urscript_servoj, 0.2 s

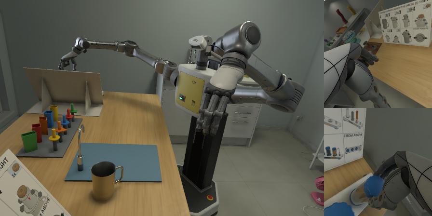R joints 84 92 -83 70 104 -56 0, 655 -698 179, -2 -2 -100, 100 -8 -1, 48, tips 13 17 134, 27 81 136, 7 82 135, -11 47 60. L joints 85 93 -52 92 81 -91 43, 609 570 367, 0 0 -100, -91 -42 0, 104, tips 9 10 133, 25 -112 135, 6 -113 135, -11 -113 131. Torso joints 624. Base. Camera 1035 897 601, -57 -72 -39, -81 58 10
servoj([1.4618, 1.5996, -1.4407, 1.2175, 1.8158, -0.9744, -0.0011]) # right
rq_move(136) # right
set_thumb([0.013, 0.017, 0.134]) # right
set_index([0.027, 0.081, 0.136]) # right
set_middle([0.007, 0.082, 0.135]) # right
set_ring([-0.011, 0.047, 0.060]) # right
servoj([1.4889, 1.6194, -0.9122, 1.6057, 1.4116, -1.5894, 0.7581]) # left
rq_move(0) # left
set_thumb([0.009, 0.010, 0.133]) # left
set_index([0.025, -0.112, 0.135]) # left
set_middle([0.006, -0.113, 0.135]) # left
set_ring([-0.011, -0.113, 0.131]) # left
set_torso([0.624])
set_base([0.000, 0.000, 0.0000])

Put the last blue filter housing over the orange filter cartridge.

servoj([1.5238, 1.6198, -1.5686, 1.3855, 1.4633, -0.9959, 0.6777]) # right
rq_move(173) # right
set_thumb([0.014, 0.036, 0.131]) # right
set_index([0.025, 0.071, 0.134]) # right
set_middle([0.007, 0.072, 0.133]) # right
servoj([1.4885, 1.6189, -0.9126, 1.6057, 1.4107, -1.5885, 0.7584]) # left
